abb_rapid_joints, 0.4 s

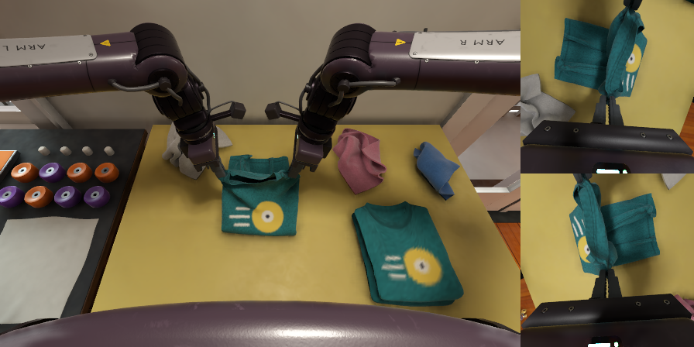R joints 107 33 -112 105 -65 17 82, 454 -78 939, -6 20 -98, 98 -15 -9, 4. L joints 105 37 -109 106 -67 16 79, 455 95 938, -6 -21 -98, -98 -15 9, 5. Torso joints 719. Base. Head 0 56. Camera 127 0 1418, 55 0 -83, 0 -100 0
T_ROB_R: MoveAbsJ [106.9,33.4,-111.8,105.1,-64.5,17.2,82.0], vmax, fine, tool0;
T_ROB_R: g_MoveTo 3.5;
T_ROB_L: MoveAbsJ [104.9,37.0,-109.4,105.5,-66.9,16.1,78.8], vmax, fine, tool0;
T_ROB_L: g_MoveTo 4.6;
Set_torso [719.4];
Set_base [0.0,0.0,0.0];
Set_head [0.0,56.1];

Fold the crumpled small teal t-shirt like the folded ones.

T_ROB_R: MoveAbsJ [102.7,26.5,-114.2,88.0,-64.0,22.3,79.0], vmax, fine, tool0;
T_ROB_R: g_MoveTo 0.0;
T_ROB_L: MoveAbsJ [100.9,29.1,-111.4,88.4,-66.8,20.5,76.4], vmax, fine, tool0;
T_ROB_L: g_MoveTo 6.7;
Set_base [0.1,-0.1,0.0];
